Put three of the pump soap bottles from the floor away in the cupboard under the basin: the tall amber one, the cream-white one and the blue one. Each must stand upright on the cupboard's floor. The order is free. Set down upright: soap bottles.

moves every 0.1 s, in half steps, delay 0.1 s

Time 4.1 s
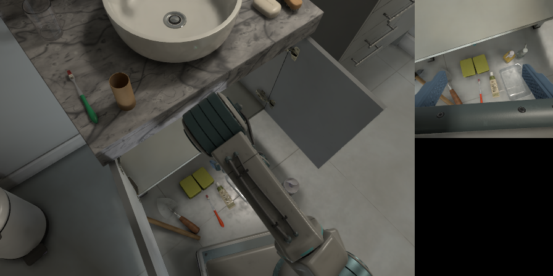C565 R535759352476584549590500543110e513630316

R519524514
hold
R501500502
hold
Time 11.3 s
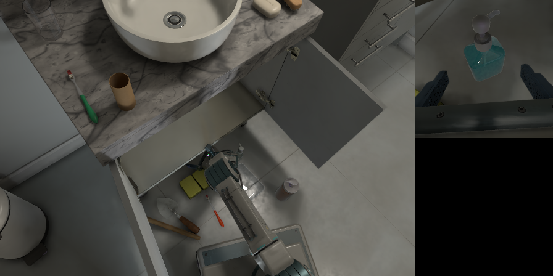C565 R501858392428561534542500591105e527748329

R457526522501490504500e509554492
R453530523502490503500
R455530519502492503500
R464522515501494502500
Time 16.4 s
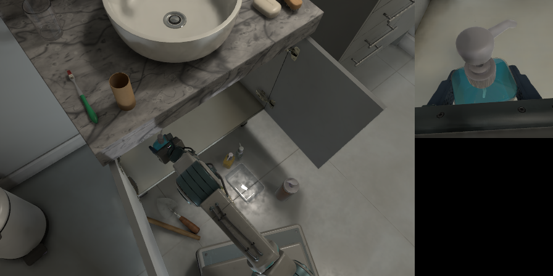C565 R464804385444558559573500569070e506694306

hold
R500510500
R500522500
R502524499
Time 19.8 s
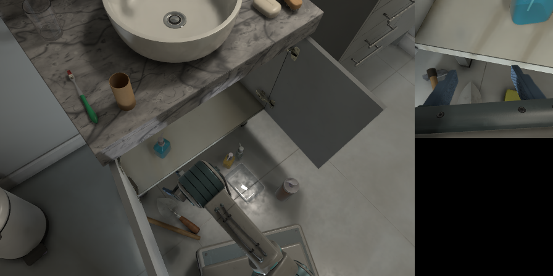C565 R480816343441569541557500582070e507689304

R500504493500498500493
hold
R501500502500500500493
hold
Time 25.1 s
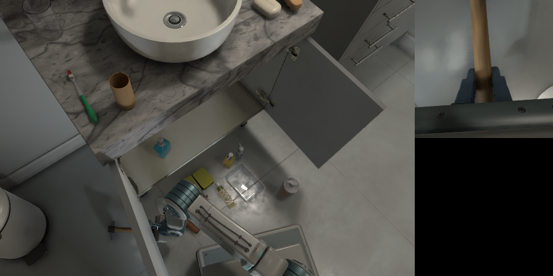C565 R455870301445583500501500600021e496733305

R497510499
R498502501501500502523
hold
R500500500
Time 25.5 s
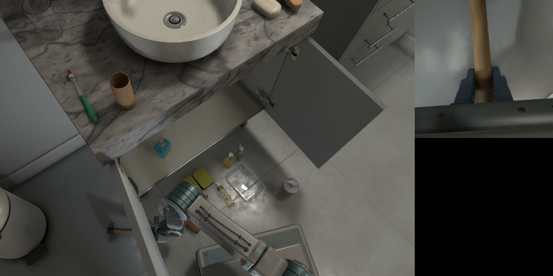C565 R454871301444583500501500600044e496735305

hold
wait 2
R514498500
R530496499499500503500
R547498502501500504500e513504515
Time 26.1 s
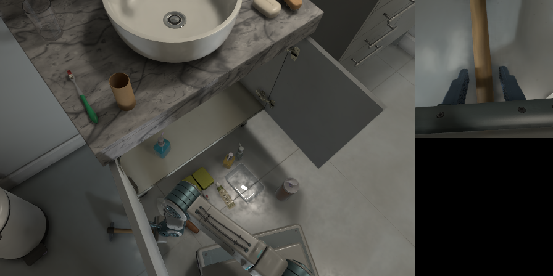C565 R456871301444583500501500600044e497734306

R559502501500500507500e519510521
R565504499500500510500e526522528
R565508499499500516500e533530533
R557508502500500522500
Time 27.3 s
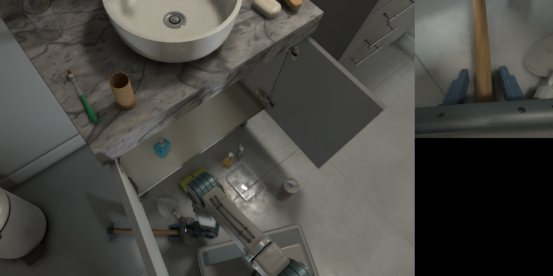C565 R478873301423563500500500600044e512750318

R500500500500500500460
R500500500500500500460
R500500500500500500473
hold
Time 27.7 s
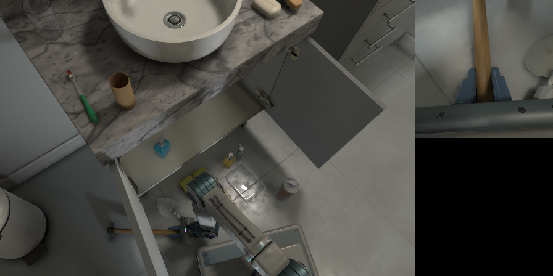C565 R478873301422563500500500600021e512750318

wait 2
R499484498
R498468497
R498452497
R506448501
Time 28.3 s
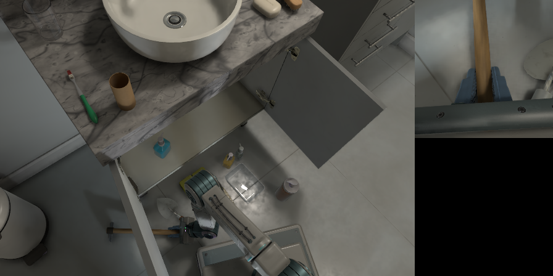C565 R478867300424565500500500600021e510744319

R518458509
R532472519499502506500
R552480530499504506500
R569482537501508504500e543498531
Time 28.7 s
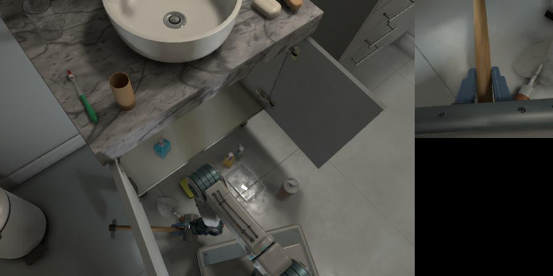C565 R485860304423564501502500600021e515738323

R575484538502510506500e545504530
R570486535502508506500e542506527
R555488528501506504500
R538490520499506503500
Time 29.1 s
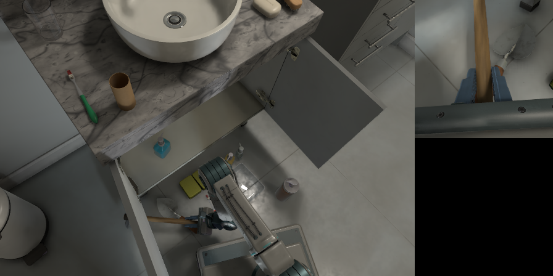C565 R499857311422563506508500600021e523737328

R520494511
R507498503501500504500
hold
R497498499499500506500
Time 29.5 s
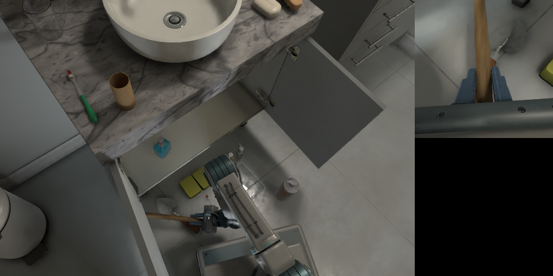C565 R502857313422563507509500600021e525737329

hold
R500498500501500504500
hold
R501498502
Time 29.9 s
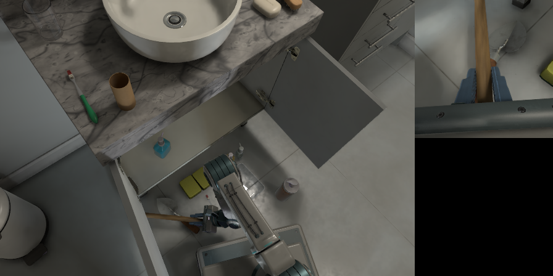C565 R502857313422562507509500600021e525738329

R513494508501502504500
R531490517502506506500
R550484531503510508500
R564480541506514508500
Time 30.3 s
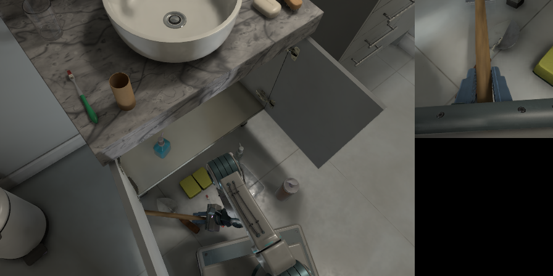C565 R508855316421561511513499599021e530738332

R564478555512518507500
R559480564515522504500e538494517
R542482575516526501500e525486512
R527484581517528500500e527486511
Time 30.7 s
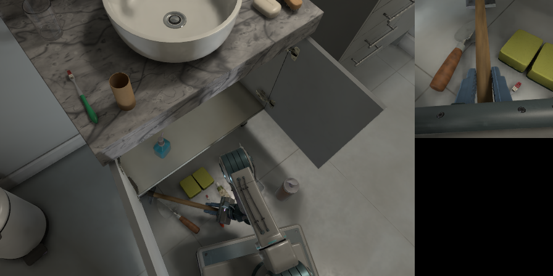C565 R520851330424558529529490595021e539736336

R512488589517528500500
R503492593518528498500
R493492597517530496500
R489494597515530494500
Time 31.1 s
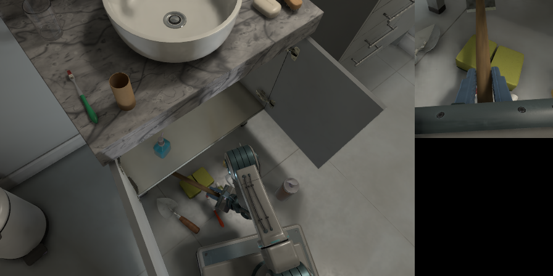C565 R522850350436556552549478584021e542732337

R486498599515530494500
R484498603515530494500
R483500606509532496500
R485504609506532498500
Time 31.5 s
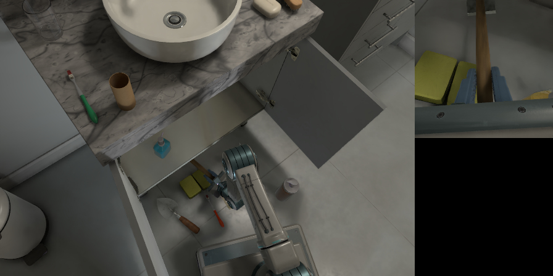C565 R519850372454554570566468568021e539730336

R488508610503532501500
R491510611503530501500
R495514610503530501500
R499520605502530503500
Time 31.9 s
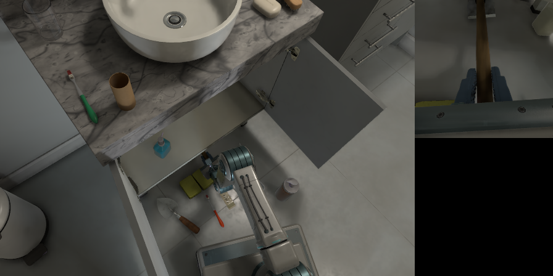C565 R517852396472553580580467550021e537734335

R503524590501528502500
R508524575500522500500
R508524555500516500500
R509520535499512498500
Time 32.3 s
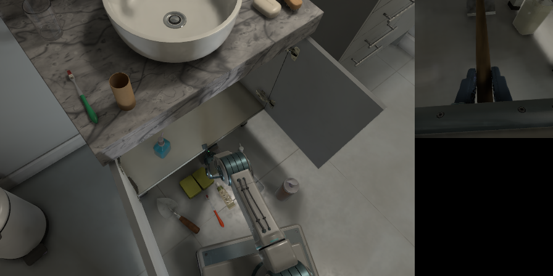C565 R518857413485551585588468535021e537744334

R504512517
hold
hold
hold
R503504512499504498500
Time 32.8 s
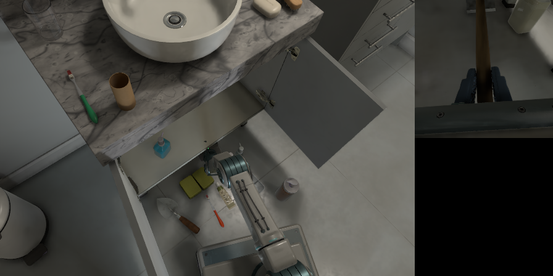C565 R518858415488551585589467532021e537746334

R506508527500506500500
R510514539502510499500
R513516547504514499500
R512516550504514499500
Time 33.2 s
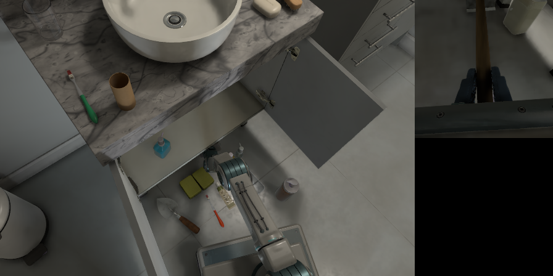C565 R520861423494549587591467525021e537754332

R515514550503514501500
R518512544503514501500
R518510536503512501500
R515508529503510498500
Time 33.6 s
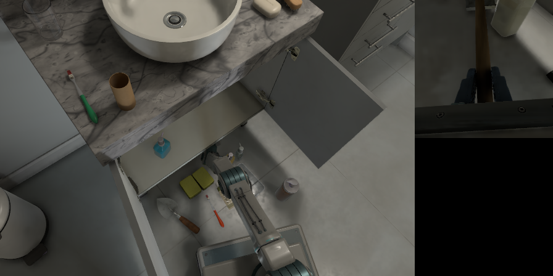C565 R523863433502547588593467515021e540767328

R511504519501506497500
R506502508
R504500502499502498500
hold
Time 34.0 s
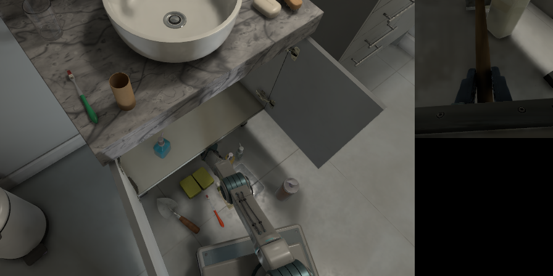C565 R525864436505546589593466513021e542773326

hold
R504500495500504500500
R509500489500508500500
R511498478499508498500
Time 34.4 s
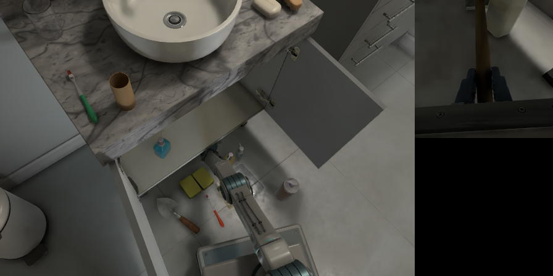C565 R526864435507546589594466510021e541772327

R512496465497506499500
R512490458496504501500
R511486456494504499500
R508482456492504498500
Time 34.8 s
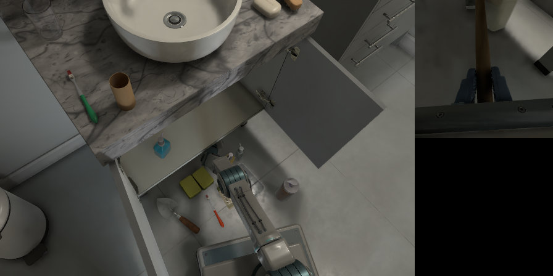C565 R528863426510549587594466508021e537759331

R504480456492506498500
R499480457492508498500
R494482456494510499500
R488488457497512499500
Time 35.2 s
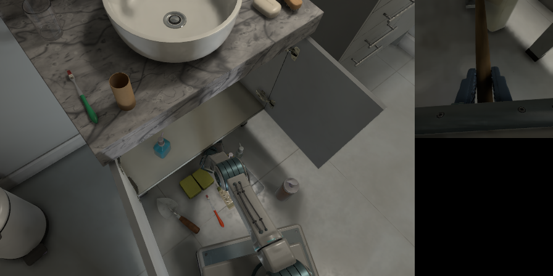C565 R528859416515555582594466505021e534747332

R482492459499514498500
R481494458500512500500
R483498458501508502500
R483500458503508501500
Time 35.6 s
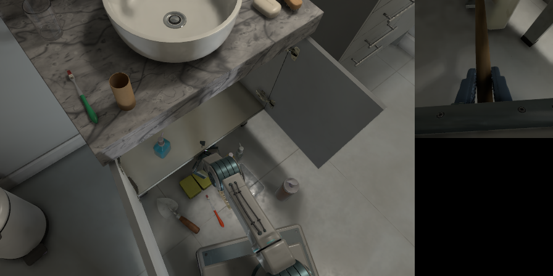C565 R525858407522556580594466497021e528744330

R482500456502508499500
R484498455502508499500
R486498454502508499500
R490498454
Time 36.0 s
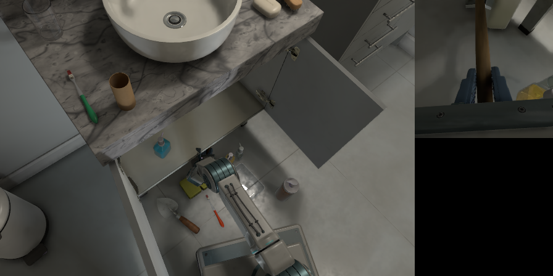C565 R521858398528555579593465492021e524742328

R496498455503502501500
R500500454
R501500456
R498498462
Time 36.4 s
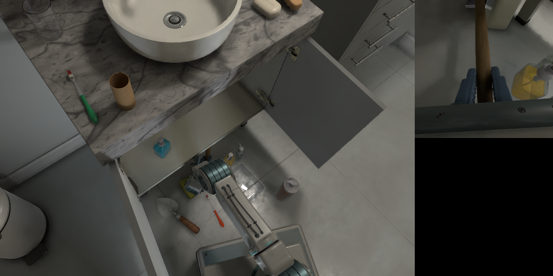C565 R521858388528555579593466491021e520740326

R500498471503502501500
R500498483
hold
hold
